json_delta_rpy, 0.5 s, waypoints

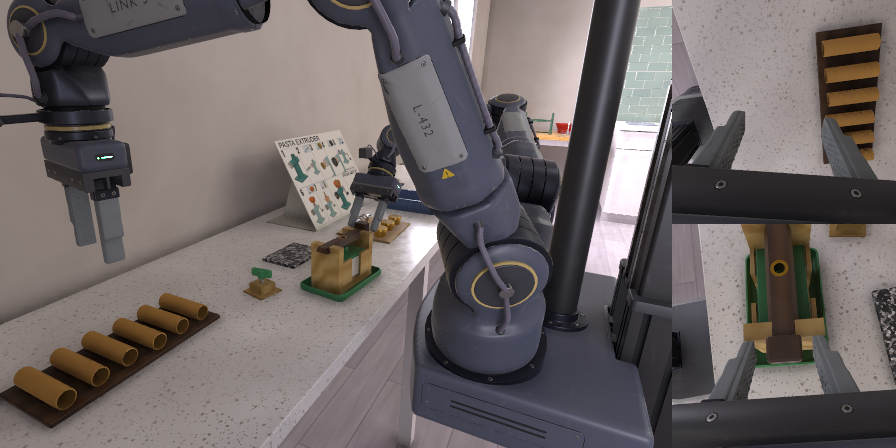R 394 -183 118, 6 58 -81, 99 -11 -1, 50. L 467 417 253, 0 0 -100, 98 -22 0, 68. Base. Camera 5 703 432, 44 -84 -31, -88 -47 1

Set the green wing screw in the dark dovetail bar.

{"right": {"position": {"x": 0.2, "y": -0.1, "z": -0.1}, "rotation": {"roll": 0.0, "pitch": -0.1, "yaw": 0.0}}, "left": {"position": {"x": 61.5, "y": -163.4, "z": 5.9}, "rotation": {"roll": -1.9, "pitch": -0.9, "yaw": -33.3}}, "base": {"forward": 0.0, "left": -0.1, "turn_left": 0.0}}
